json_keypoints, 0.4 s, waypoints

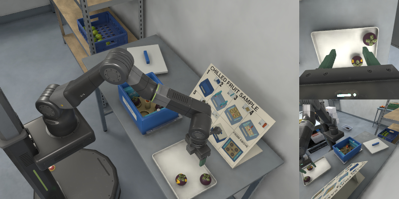R 439 -555 121, 9 -1 -100, -13 -99 -1, 70. Base. Camera -70 -905 1130, 40 54 -74, 80 -60 0
{"arm": {"points": [428.7, -554.0, 240.2, 444.9, -509.8, 121.0, 433.1, -599.5, 120.4]}, "base": [0.0, 0.0, 0.000]}

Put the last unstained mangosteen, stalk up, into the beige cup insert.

{"arm": {"points": [428.4, -631.5, 220.2, 445.0, -588.1, 100.7, 433.1, -677.7, 100.6]}, "base": [0.0, -0.1, 0.000]}
